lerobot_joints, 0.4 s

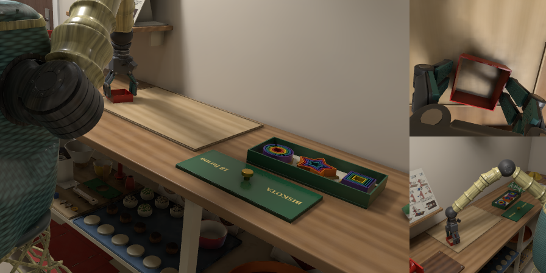R joints 133 -16 27 85 -12 -47 158, 759 167 35, 0 0 -100, -86 50 0, 94. Torso joints 566. Base. Camera -545 -835 533, 84 40 -37, 46 -88 9
{"j1.pos": 132.9, "j2.pos": -16.2, "j3.pos": 26.6, "j4.pos": 84.8, "j5.pos": -12.5, "j6.pos": -47.1, "j7.pos": 158.2, "grip.pos": 84, "t1.pos": 565.6, "forward.pos": 0.0, "left.pos": 0.0, "turn_left.pos": 0.0}

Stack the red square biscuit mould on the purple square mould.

{"j1.pos": 132.6, "j2.pos": -16.3, "j3.pos": 26.5, "j4.pos": 84.7, "j5.pos": -12.3, "j6.pos": -46.9, "j7.pos": 158.2, "grip.pos": 84, "t1.pos": 565.7, "forward.pos": 0.2, "left.pos": 0.1, "turn_left.pos": 0.0}
